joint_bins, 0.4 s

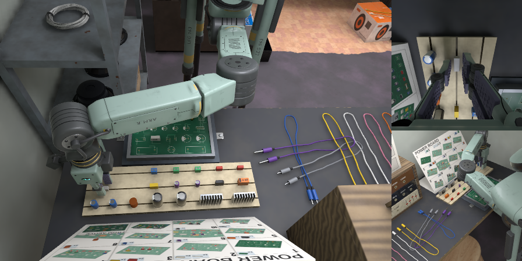R joints -14 105 93 71 75 93 18, 795 -235 40, 0 0 -100, -97 -25 0, 19. Torso joints 567. Base. Camera 1051 11 694, -59 -5 -81, -18 98 6

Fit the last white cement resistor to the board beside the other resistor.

128 127 129 129 128 127 128 41 128 128 128 128
